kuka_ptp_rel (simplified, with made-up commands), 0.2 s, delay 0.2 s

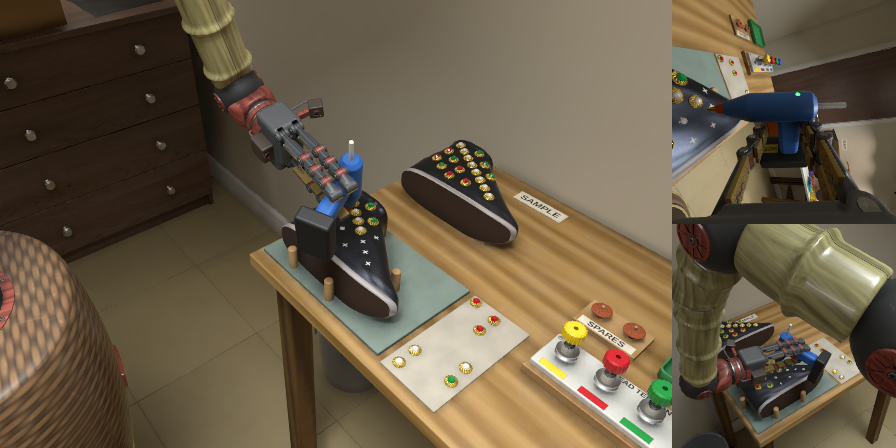R joints -30 44 19 98 -66 84 -99, 552 12 201, 15 -96 -24, -13 -26 96, 46. Torso joints 265. Camera 226 -577 694, 38 68 -63, 88 -48 0

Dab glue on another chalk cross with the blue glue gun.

PTP_REL {A1 4.12, A2 1.76, A3 -1.02, A4 -4.87, A5 -2.40, A6 -2.59, A7 5.46}
GRIP(43.1)
